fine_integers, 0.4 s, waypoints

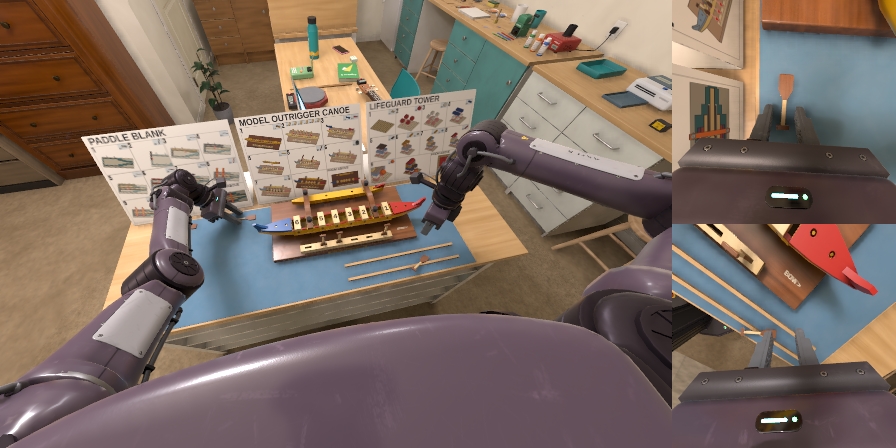R 414 -351 127, 0 0 -100, 69 -72 0, 30. L 640 233 27, -3 -45 -89, -100 6 0, 30. Base. Camera 125 -15 683, 53 -11 -84, -20 -98 0
41441,-35062,12729,-29126,-11746,-20,2963,64040,23335,2698,18964,-20097,4570,2977,0,0,0

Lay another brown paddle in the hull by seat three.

41424,-35069,12731,-29127,-11747,-24,2963,63981,23303,2680,18970,-20092,4545,0,-9,9,1
